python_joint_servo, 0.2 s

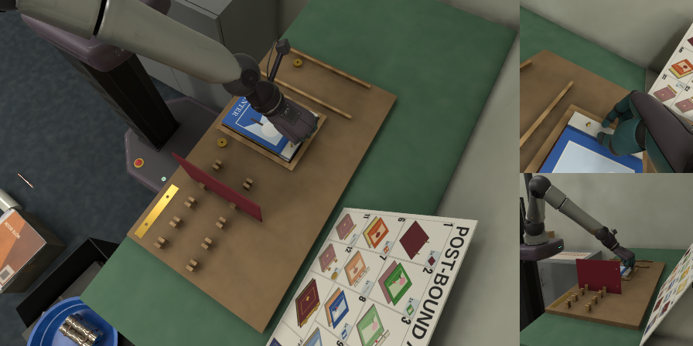R joints 37 56 47 101 77 -15 -94, 618 47 59, 0 26 -97, 100 -1 0, 0, tips 15 38 124, 15 62 126, 7 44 67, -10 42 60, -22 40 54. Torso joints 718. Base. Camera 741 -293 702, -21 27 -94, 84 53 -4
arm.servo_j([0.647, 0.980, 0.820, 1.765, 1.350, -0.269, -1.647])
arm.gripper.move(0.000)
arm.move_thumb(0.015, 0.038, 0.124)
arm.move_index(0.015, 0.062, 0.126)
arm.move_middle(0.007, 0.044, 0.067)
arm.move_ring(-0.010, 0.042, 0.060)
arm.move_little(-0.022, 0.040, 0.054)
torso.move(0.718)
base.move(0.000, 0.000, 0.000)

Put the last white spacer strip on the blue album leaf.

arm.servo_j([0.648, 0.979, 0.821, 1.767, 1.351, -0.269, -1.646])
arm.gripper.move(0.001)
arm.move_thumb(0.015, 0.034, 0.124)
arm.move_index(0.015, 0.064, 0.126)
arm.move_middle(0.007, 0.044, 0.069)
arm.move_ring(-0.010, 0.040, 0.063)
arm.move_little(-0.021, 0.039, 0.056)
